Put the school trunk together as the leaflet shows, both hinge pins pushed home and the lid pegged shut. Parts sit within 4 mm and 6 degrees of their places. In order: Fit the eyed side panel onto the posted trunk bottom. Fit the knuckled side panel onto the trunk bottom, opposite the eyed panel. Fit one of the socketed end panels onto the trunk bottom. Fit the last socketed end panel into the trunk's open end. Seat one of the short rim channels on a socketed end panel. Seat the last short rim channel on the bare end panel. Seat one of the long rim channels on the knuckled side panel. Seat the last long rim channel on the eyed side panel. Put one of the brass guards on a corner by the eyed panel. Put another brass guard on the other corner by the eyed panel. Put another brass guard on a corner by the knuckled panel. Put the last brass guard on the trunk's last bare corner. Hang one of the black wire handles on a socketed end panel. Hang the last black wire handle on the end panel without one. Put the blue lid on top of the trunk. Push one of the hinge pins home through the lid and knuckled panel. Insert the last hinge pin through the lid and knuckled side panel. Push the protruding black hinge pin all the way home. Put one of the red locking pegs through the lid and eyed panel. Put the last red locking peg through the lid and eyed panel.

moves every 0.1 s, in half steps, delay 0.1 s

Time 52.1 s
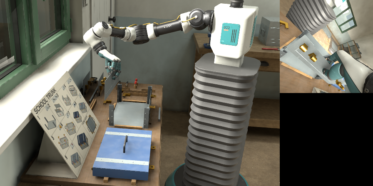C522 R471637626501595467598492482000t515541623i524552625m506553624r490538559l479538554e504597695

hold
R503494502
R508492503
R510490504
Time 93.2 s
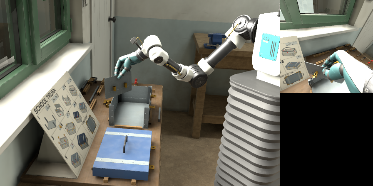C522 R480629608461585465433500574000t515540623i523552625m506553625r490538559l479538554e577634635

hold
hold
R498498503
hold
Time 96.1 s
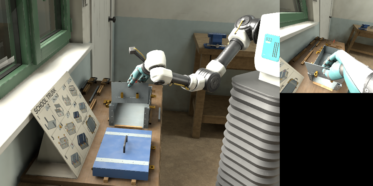C522 R494632589449586509508495600000t515540623i523552625m506553625r490538559l479538554e582623592

R502506501501506498500
R501510503503506499500
R502508504503506499500
R503508502
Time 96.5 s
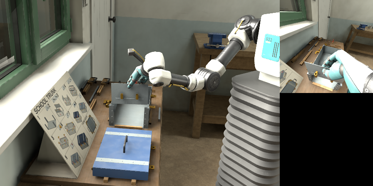C522 R494633589450586511511494599000t515540623i523552625m506553625r490538559l479538554e581623592

R504506500
R503508499
R503510499
R498508499
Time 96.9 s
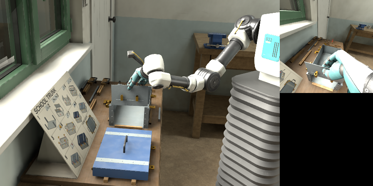C522 R494636589450586512513493599000t515540623i523552625m506553625r490538559l479538554e581623593

R496504500
R501502498500500507500
R510506499500500512500
R515508498500500512500i499494498l500499500
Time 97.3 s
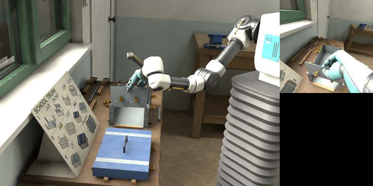C522 R493638589448585512513493599000t515540623i523552625m506553625r490538559l479538554e581623593

R512506500
R507504500501500503500
hold
hold
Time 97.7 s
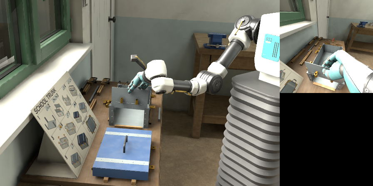C522 R494639589445583512513494599000t515540623i524552625m506553625r490537559l479537554e584626593

Ri498493497
hold
R503504499
R503522499
R503540499
R504550500
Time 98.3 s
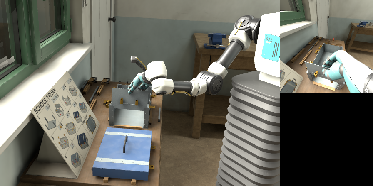C522 R494641589445582512513494599000t515540623i524552625m506553625r490537559l479537554e585627594

R503552499
R503554499
R503554499
R504552500
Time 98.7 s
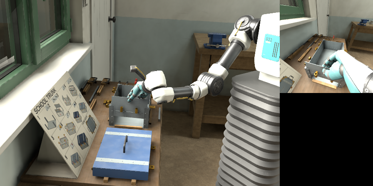C522 R494652589445583512513494599000t515540623i524552625m506553625r490537559l479537554e586629595

R503546499500498500500
R504536500
R504522500
hold
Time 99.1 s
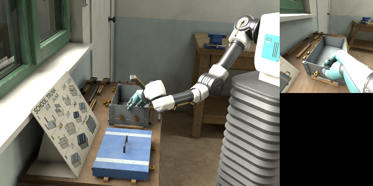C522 R494662589445583512512494599000t515540623i524552625m506553625r490537559l479537554e587630596

R503502499l501501501
R503502499
hold
Rt501512496i499495498m500495498
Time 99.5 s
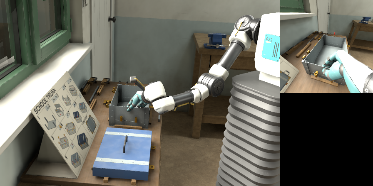C522 R494663589445583512512494599000t515540623i524552625m506553625r490538559l480538554e587630596

Rt500504498i500498499m500498499
R503500499t500499500i500501500m500501500l499500500
R503498499t500497500i500503500m500503500l500499500
Rt500495500i500505500m500505500
Rt500493500i500508500m500507500r500500502l501500502
R503494499t500495501i500506500r500502505l500500503
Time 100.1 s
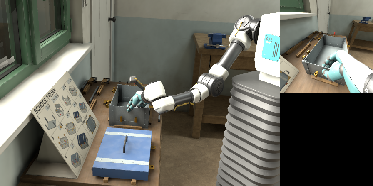C522 R494663589445583512512494599003t515537623i524555625m506555625r490537559l479538554e587630596

R503480499t500498501l500501506
R503468499r500501503l500501505
R503462499
R504466500r500501501l500501501
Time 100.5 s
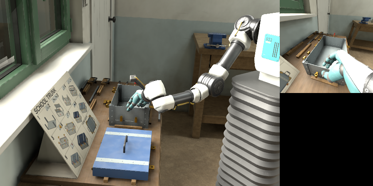C522 R494659589445583512512494599014t515532624i524561625m506561625r490539564l479538560e587630596

R503476499
R503486499m501500500r500501501
hold
Rr500500501l500500499
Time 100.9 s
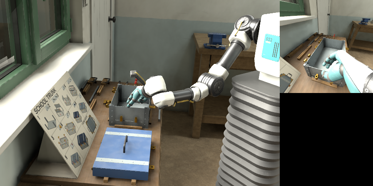C522 R494656589445583512512494599014t515533624i524561625m506561625r491540565l479539560e587630595

hold
hold
R513486506501490494500t500493500i500507500m500507500
R522478514503480488500
R532474525505472484500
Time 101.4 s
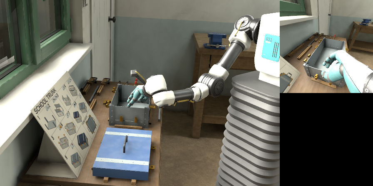C522 R495655590446584510508493599020t515530624i524564625m507564625r491540566l479539559e587630596

R538476530506466483500
R540482534507464481500
R541488537507462481500
R541492537508462484500
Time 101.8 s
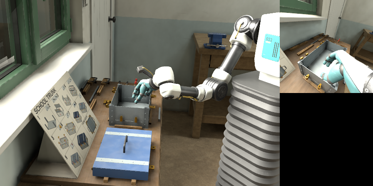C522 R502652596456590503485490598027t515526624i524568625m507568625r491540566l479539559e594638602

R541494537508462484500
R542494538508462484500
R541496540510462485500
R542498538508460486500
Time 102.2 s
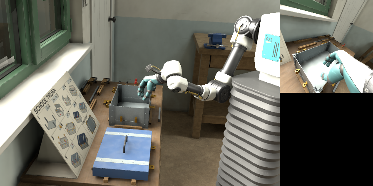C522 R510651603466594497459488591027t515526624i524568625m507568625r491540566l479539559e601644611

R542498538507460488500
R544500535507460488500
R544502535507460488500
R544504532507460488500
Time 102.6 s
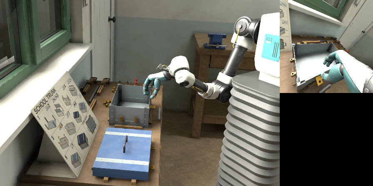C522 R520652611476597493433489573027t515526624i524568625m507568625r491540566l479539559e609650626

R544506532508460491500
R543512529508460491500
R542518526510460492500
R538526522510460492500
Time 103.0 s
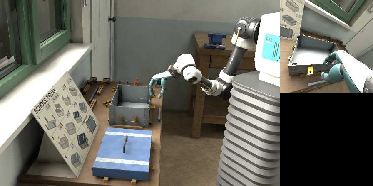C522 R527654616483598493417490555027t515526624i524568625m507568625r491540566l479539559e614651638

R535534519511460493500
R527542517510460495500
R521546515510460495500
R510544514509464494500
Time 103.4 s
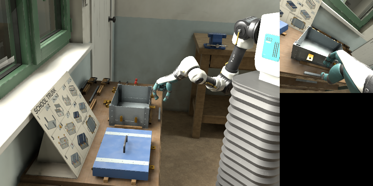C522 R533661620489599497405490530027t515526624i524568625m507568625r491540566l479539559e621649654

R501540510508470495500
R495532508505476496500
R495522504504482498500
R498510503
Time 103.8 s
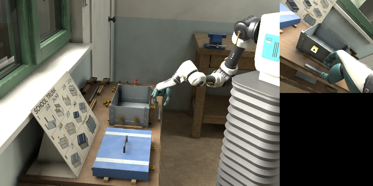C522 R533669623493600500401493511027t515526624i524568625m507568625r491540566l479539559e623645667

R500504500500496500500
hold
R499498497
hold
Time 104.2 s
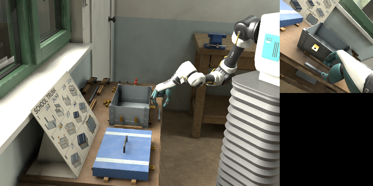C522 R533670623493600500401493508027t515526624i524568625m507568625r491540566l479539559e622643670

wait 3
R499498497
hold
hold
R500498496
hold
hold
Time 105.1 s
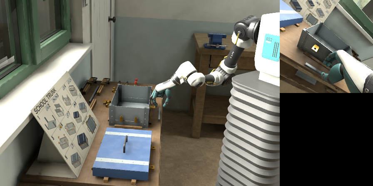C522 R533670623493600500401493508027t515526624i524568625m507568625r491540566l479539559e622643670

R500518500502500501500t500504500i500499500m500499500
R500538500t501513497i499494499m499494498r499501498l500500499
R500546500t500506499i499498500m499498500r499500500l501500500
R501534498t501513496i499493498m499494498r500500498l500500498
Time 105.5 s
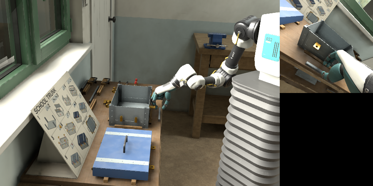C522 R533675623493600500401493508017t515533623i523565625m506565624r490540565l479539559e624644669

R501518498t499493502i500501501m500502502r500500501l500500501
Ri501502501m501502501
hold
R501498498
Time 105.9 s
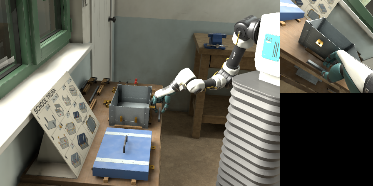C522 R533679623492600500401492508021t515530624i524565625m506565625r490540566l478539560e626645667

hold
R501504498t501507500i500494500m500495500
R498512499
R498516499i500494500m500495500
R498512499t500506500i500494500m500495500
